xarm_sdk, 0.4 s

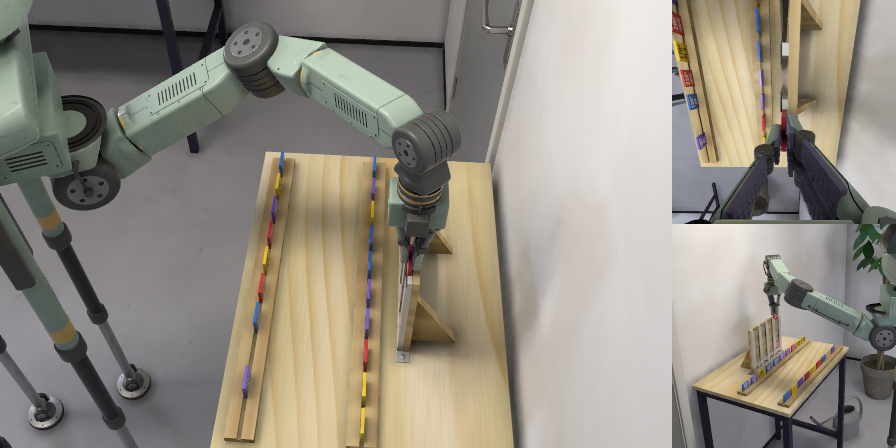R 693 -340 247, 0 0 -100, 92 -39 0, 5. Base. Camera 368 -939 1156, 20 59 -78, 95 -32 0
arm.set_servo_cartesian([692.6, -340.4, 246.7, -179.8, -0.2, 67.1])
arm.set_gripper_position(37)
base.move(0.0, 0.0, 0.0)

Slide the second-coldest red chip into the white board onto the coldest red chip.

arm.set_servo_cartesian([692.6, -340.4, 238.3, -180.0, 0.1, 67.1])
arm.set_gripper_position(136)
base.move(0.2, 0.1, 0.0)
